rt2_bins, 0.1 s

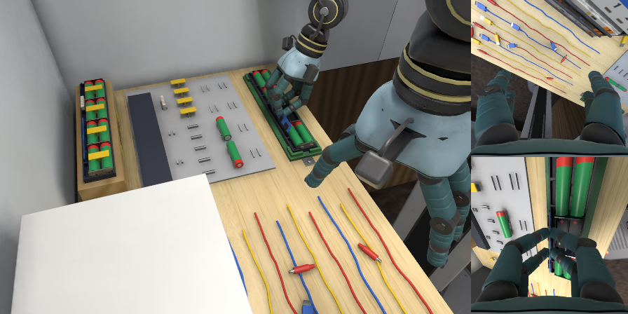R 179 -403 51, 35 -15 -93, -80 47 -37, 0, tips 19 -6 130, 19 7 130, -19 6 131, -19 -6 131. L 457 -84 268, 0 0 -100, 0 -100 0, 112, tips 19 66 131, 19 -66 131, -19 -66 131, -19 66 131. Base. Camera 716 -43 561, -51 -46 -73, -68 73 0

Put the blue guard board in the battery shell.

0 128 128 126 128 128 128 255 128 128 128 128 128 128 128 128 128 128 128 128 128 128 128 128 128 128 0 128 128 128 128 128 128 128 128 128 128 128 128 128 128 128
